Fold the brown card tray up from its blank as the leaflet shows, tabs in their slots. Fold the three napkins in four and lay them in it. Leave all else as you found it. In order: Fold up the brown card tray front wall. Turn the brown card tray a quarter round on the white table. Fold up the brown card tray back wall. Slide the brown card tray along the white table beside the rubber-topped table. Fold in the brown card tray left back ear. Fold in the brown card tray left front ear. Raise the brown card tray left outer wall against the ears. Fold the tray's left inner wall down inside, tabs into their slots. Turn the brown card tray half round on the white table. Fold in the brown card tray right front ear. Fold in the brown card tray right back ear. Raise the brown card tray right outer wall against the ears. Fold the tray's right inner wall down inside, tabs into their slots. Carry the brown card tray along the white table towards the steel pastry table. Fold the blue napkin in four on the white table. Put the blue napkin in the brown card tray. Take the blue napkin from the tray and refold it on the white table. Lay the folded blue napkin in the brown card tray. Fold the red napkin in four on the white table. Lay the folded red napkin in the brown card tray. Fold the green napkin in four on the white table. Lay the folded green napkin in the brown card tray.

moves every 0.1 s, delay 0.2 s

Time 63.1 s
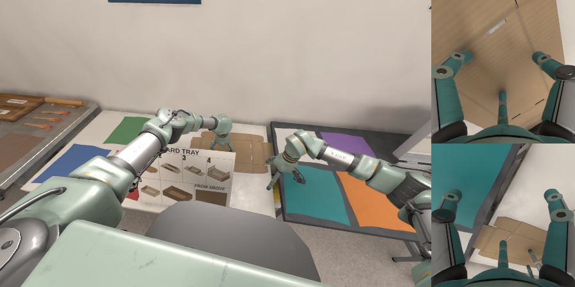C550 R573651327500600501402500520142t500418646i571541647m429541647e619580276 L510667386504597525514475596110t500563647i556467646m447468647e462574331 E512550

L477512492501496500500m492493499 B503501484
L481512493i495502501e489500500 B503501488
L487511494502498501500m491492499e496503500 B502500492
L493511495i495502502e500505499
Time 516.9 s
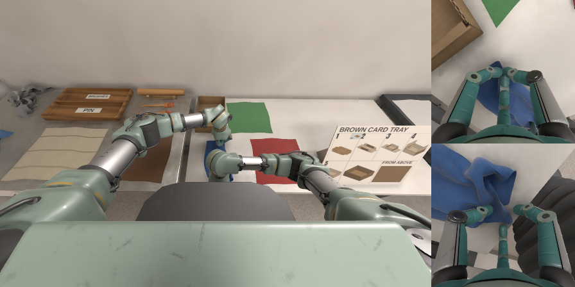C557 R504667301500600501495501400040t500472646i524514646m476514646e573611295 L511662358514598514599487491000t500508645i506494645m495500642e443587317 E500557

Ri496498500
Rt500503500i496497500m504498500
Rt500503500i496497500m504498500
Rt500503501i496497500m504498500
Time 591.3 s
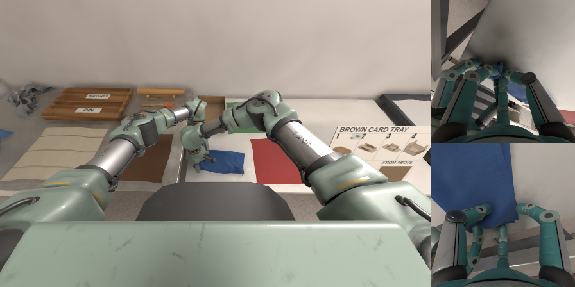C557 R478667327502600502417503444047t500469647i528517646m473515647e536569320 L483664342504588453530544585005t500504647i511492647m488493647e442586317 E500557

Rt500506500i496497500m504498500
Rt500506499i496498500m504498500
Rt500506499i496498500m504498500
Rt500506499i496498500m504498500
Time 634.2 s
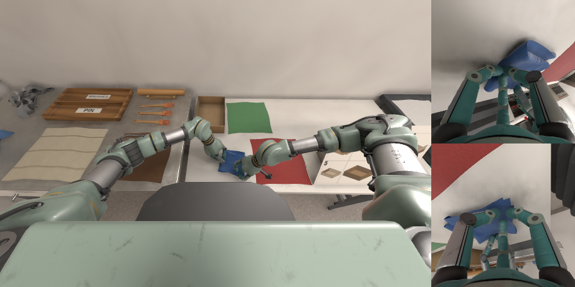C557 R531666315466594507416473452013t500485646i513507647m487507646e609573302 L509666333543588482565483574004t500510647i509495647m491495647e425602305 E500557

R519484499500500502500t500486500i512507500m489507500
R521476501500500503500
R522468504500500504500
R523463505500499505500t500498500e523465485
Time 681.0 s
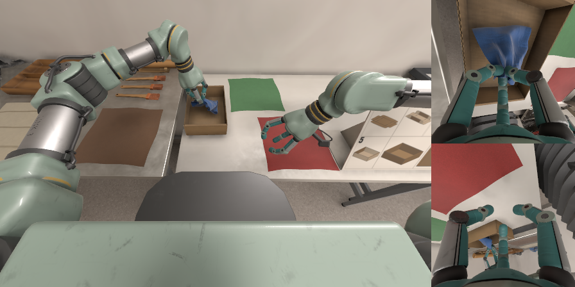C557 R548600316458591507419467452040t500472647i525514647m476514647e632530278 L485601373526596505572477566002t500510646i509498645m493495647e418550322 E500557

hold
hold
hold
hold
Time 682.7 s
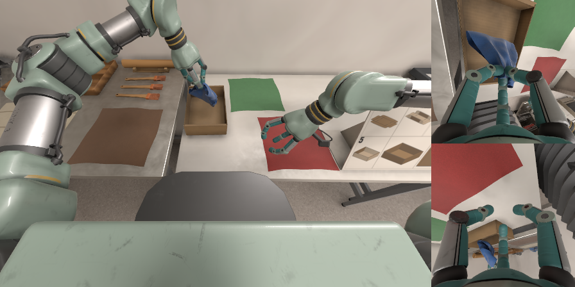C557 R548600316458591507419467452040t500472647i525514647m476514647e632530278 L486581371534594506570471565002t500510646i509498645m493495647e415540321 E500557

L512492467
L513495463500500502500e499503500
L514498460
L514499460499500502500
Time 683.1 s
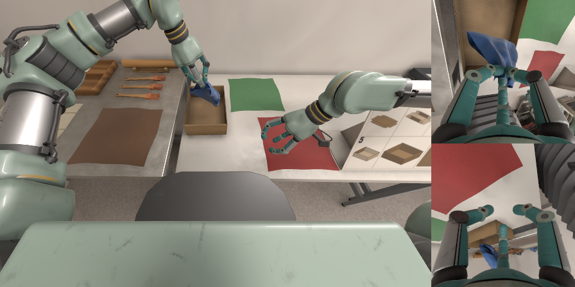C557 R548600316458591507419467452040t500472647i525514647m476514647e632530278 L489575363533594506570471565002t500510646i509498645m493495647e413537320 E500557

L515499460500500502500
L515499460500500502500
L515499459500500502500
L514499459
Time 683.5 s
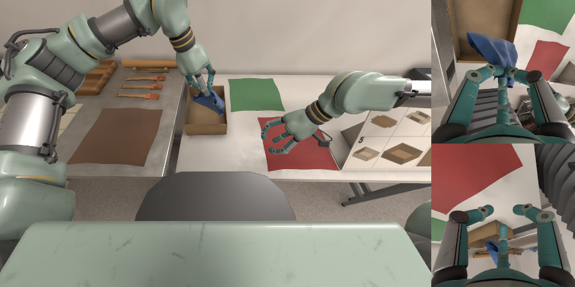C557 R548600316458591507419467452040t500472647i525514647m476514647e632530278 L494575351531595506571473565002t500510646i509498645m493495647e413539320 E500557

L514499460499500502500
L514499460500500502500
L514499460500500502500
L513499462500500502500
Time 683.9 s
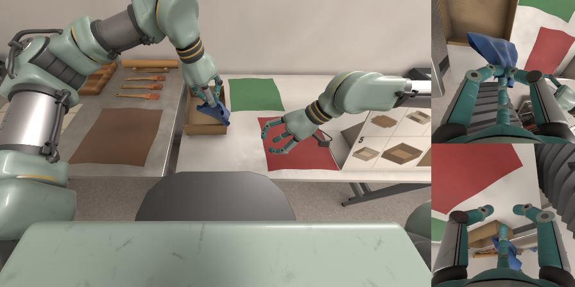C557 R548600316458591507419467452040t500472647i525514647m476514647e632530278 L499575337529596507571474565002t500510646i509498645m493495647e415538321 E500557

L509498472
hold
hold
hold
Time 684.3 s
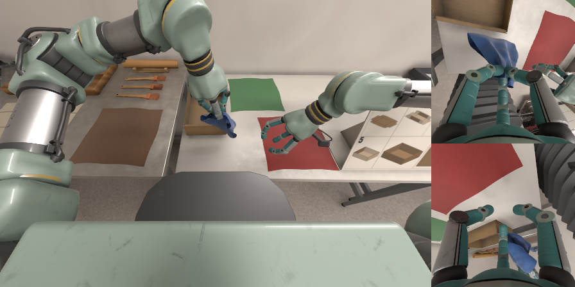C557 R548600316458591507419467452040t500472647i525514647m476514647e632530278 L503575325526596507572476566002t500510646i509498645m493495647e420537322 E500557

hold
hold
hold
hold
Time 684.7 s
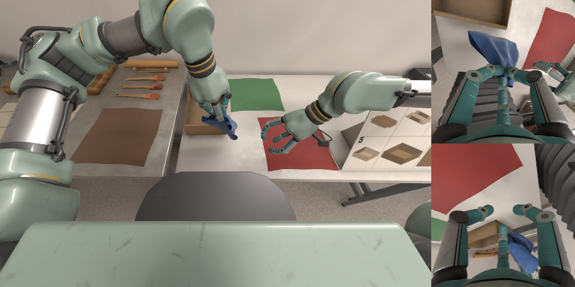C557 R548600316458591507419467452040t500472647i525514647m476514647e632530278 L503575324526596507572476566002t500510646i509498645m493495647e420537322 E500557

hold
L499499499
hold
hold
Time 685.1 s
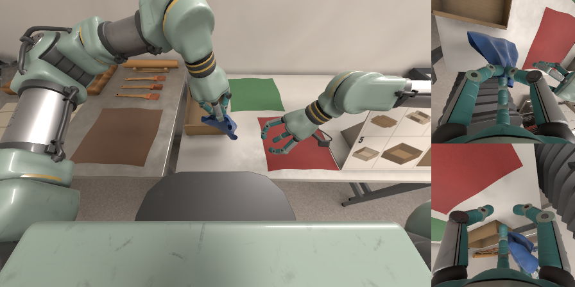C557 R548600316458591507419467452040t500472647i525514647m476514647e632530278 L503575324526596506572476566002t500510646i509498645m493495647e420537322 E500557

hold
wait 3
R498492502501500504500t500498500i501501500m498501500 L499498500498495498500
R497484504502501507500t500497500i502501500m497501500 L499497501495489495500
R496478507503502510500 L499496502493484493500
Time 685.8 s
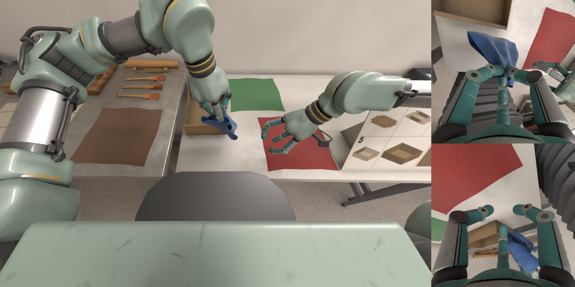C557 R548600316458591507419467452040t500472647i525514647m476514647e632530278 L503575324526596506572476566002t500510646i509498645m493495647e420537322 E500557

R496476507503503510500 L498496502492483492500
R495476507503503510500 L498495503492483492500
R495476507503502510500 L498496503492483493500
R495477508503502511500 L498495503492483493500
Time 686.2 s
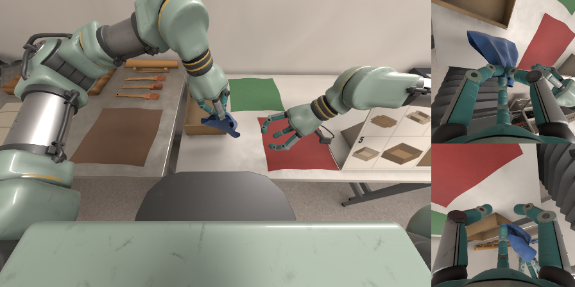C557 R547595318451586510421461452045t500470647i526515647m473515647e634531274 L503574325531595504560477576002t500510646i509498645m493495647e418540322 E500557

R495477508503502511500 L498496502492483493500
R496477507503502511500 L498496502492483492500
R495476507503502510500 L499496502492484492500e496519498
R495476507503502510500 L499496502492484492500e496521498
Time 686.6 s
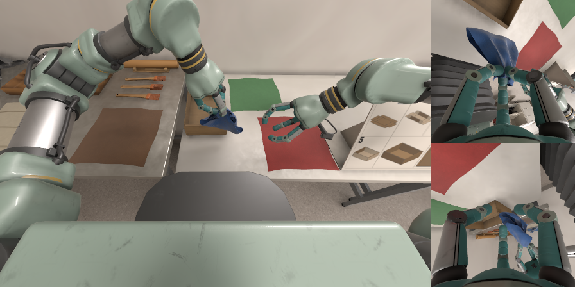C557 R545587321441579514425453453045t500469647i526515647m473515647e636533270 L503573326538592502542480589002t500510646i509498645m493495647e416545322 E500557

R495477507503502511500 L499496502492483492500
R495477507503502511500 L498496502493483493500
R496477507503503511500 L498496502493483493500
R495476507503503510500e502500496 L498495502493483493500
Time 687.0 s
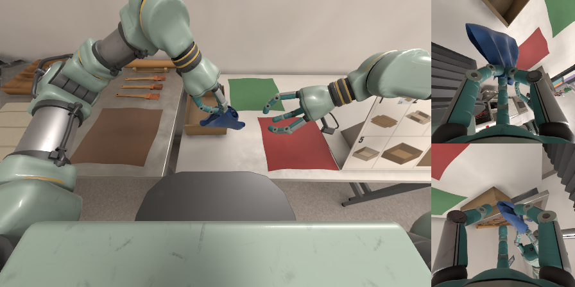C557 R544580324434573518430447453045t500469647i526515647m473515647e637534268 L504572327545589501526485596002t500510646i509498645m493495647e414551321 E500557

R495477507503503510500e501498497 L498496502492483492500
R495476508503502510500e501499498 L498496502492483492500
R495478507503502510500 L498496502492484493500
R496484505502501508500 L499497501495489495500
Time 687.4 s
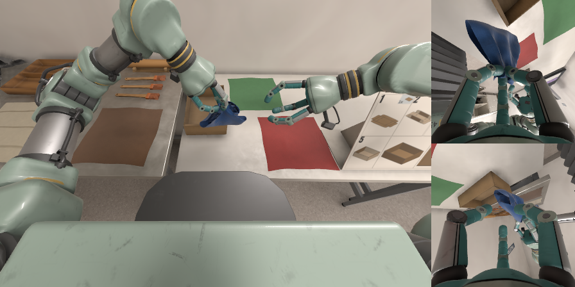C557 R543572327425562523436440453045t500469647i526515647m473515647e638535265 L503571329552585504503494600002t500510646i509498645m493495647e412556320 E500557

L500497500497494497500
hold
hold
L499499499
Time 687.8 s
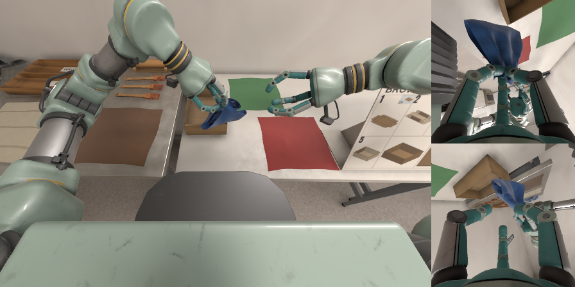C557 R541566329420554526441435452045t500469647i526515647m473515647e639535265 L503570329557582506488501599002t500510646i509498645m493495647e411559319 E500557

hold
hold
hold
hold
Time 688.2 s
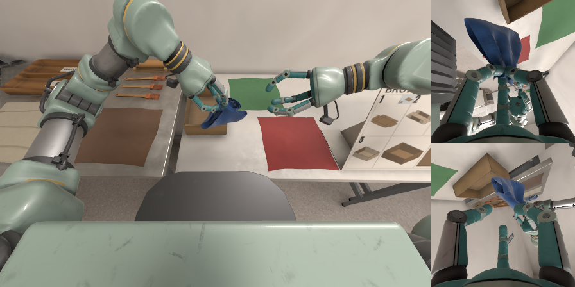C557 R541566329420554526441435452045t500469647i526515647m473515647e639535265 L504570329557582506488502599002t500510646i509498645m493495647e411560319 E500557

hold
hold
hold
hold
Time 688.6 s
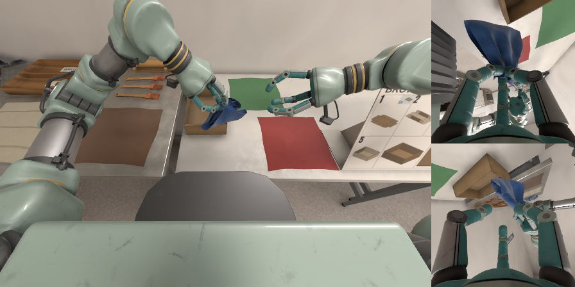C557 R541566329420554526441435452045t500469647i526515647m473515647e639535265 L504570329557582506488502599002t500510646i509498645m493495647e411560319 E500557

hold
hold
hold
hold
